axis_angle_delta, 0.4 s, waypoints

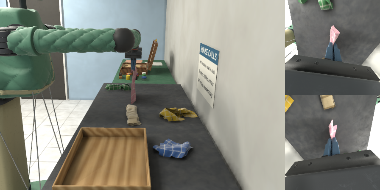R 655 249 1094, 0 0 -100, -100 -1 0, 2. L 655 440 1094, -1 0 -100, 100 0 -1, 2. Base. Camera 720 -1458 1431, 0 96 -29, 100 0 2

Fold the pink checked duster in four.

right position: 2.2 -0.1 -2.5; rotation: -0.92 -0.36 0.11 0.1; gripper: 0.0
left position: 2.1 0.1 -2.4; rotation: 0.85 -0.51 -0.12 0.2; gripper: 0.0
base: 0.0 0.0 0.0
